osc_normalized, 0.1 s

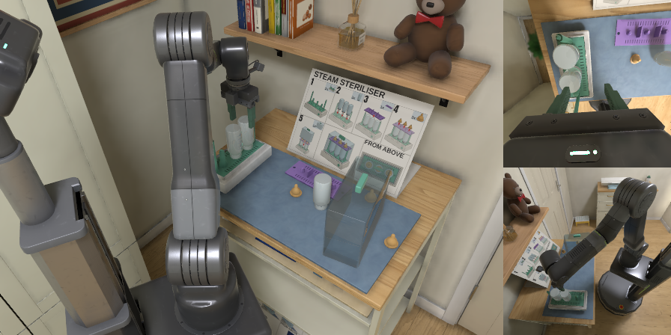R 337 458 984, 1 -1 -100, 47 -88 1, 66. Base. Camera -7 -545 1698, 26 71 -65, 92 -38 -6

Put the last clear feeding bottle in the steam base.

[0.073, -0.118, -0.022, 0.004, 0.006, 0.001, -0.48, 0.000, 0.000, 0.000]
